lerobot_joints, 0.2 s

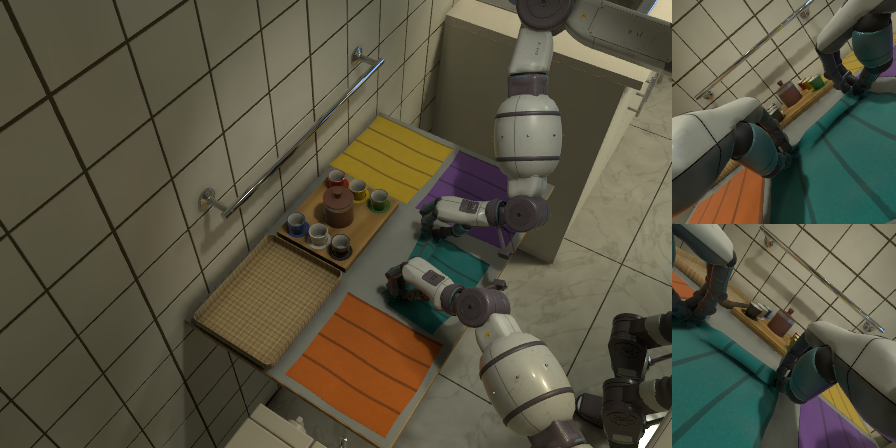R joints 125 14 -139 121 -163 89 -46, 660 -8 26, 43 -11 -90, 90 -1 44, 0, tips 22 49 151, 30 69 153, 6 69 153. L joints 44 54 -40 122 12 -42 41, 677 183 24, 42 -10 -90, -82 37 -43, 0, tips 22 -49 152, 30 -68 154, 6 -68 153. Torso joints 445. Base. Camera 508 987 1278, 24 -58 -78, -94 -35 -2
{"right_j1.pos": 125.2, "right_j2.pos": 14.2, "right_j3.pos": -138.8, "right_j4.pos": 121.0, "right_j5.pos": -162.6, "right_j6.pos": 88.7, "right_j7.pos": -45.9, "right_grip.pos": 0, "right_thumb_x.pos": 22.3, "right_thumb_y.pos": 49.1, "right_thumb_z.pos": 151.0, "right_index_x.pos": 29.8, "right_index_y.pos": 69.3, "right_index_z.pos": 153.4, "right_middle_x.pos": 5.9, "right_middle_y.pos": 69.0, "right_middle_z.pos": 152.9, "left_j1.pos": 43.7, "left_j2.pos": 53.6, "left_j3.pos": -40.1, "left_j4.pos": 122.3, "left_j5.pos": 11.6, "left_j6.pos": -42.3, "left_j7.pos": 40.9, "left_grip.pos": 0, "left_thumb_x.pos": 22.0, "left_thumb_y.pos": -49.4, "left_thumb_z.pos": 151.9, "left_index_x.pos": 30.1, "left_index_y.pos": -68.2, "left_index_z.pos": 153.9, "left_middle_x.pos": 6.3, "left_middle_y.pos": -67.7, "left_middle_z.pos": 153.3, "t1.pos": 445.4, "forward.pos": 0.0, "left.pos": 0.0, "turn_left.pos": 0.0}

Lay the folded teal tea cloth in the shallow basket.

{"right_j1.pos": 126.4, "right_j2.pos": 15.9, "right_j3.pos": -138.3, "right_j4.pos": 119.9, "right_j5.pos": -160.8, "right_j6.pos": 83.2, "right_j7.pos": -47.7, "right_grip.pos": 0, "right_thumb_x.pos": 23.1, "right_thumb_y.pos": 55.5, "right_thumb_z.pos": 148.9, "right_index_x.pos": 29.3, "right_index_y.pos": 63.6, "right_index_z.pos": 151.2, "right_middle_x.pos": 6.0, "right_middle_y.pos": 67.5, "right_middle_z.pos": 152.2, "left_j1.pos": 48.3, "left_j2.pos": 53.2, "left_j3.pos": -42.6, "left_j4.pos": 120.5, "left_j5.pos": 17.6, "left_j6.pos": -44.9, "left_j7.pos": 38.0, "left_grip.pos": 0, "left_thumb_x.pos": 23.2, "left_thumb_y.pos": -58.8, "left_thumb_z.pos": 148.8, "left_index_x.pos": 29.6, "left_index_y.pos": -60.5, "left_index_z.pos": 151.0, "left_middle_x.pos": 6.5, "left_middle_y.pos": -65.6, "left_middle_z.pos": 152.4, "t1.pos": 445.5, "forward.pos": 0.0, "left.pos": 0.0, "turn_left.pos": 0.0}
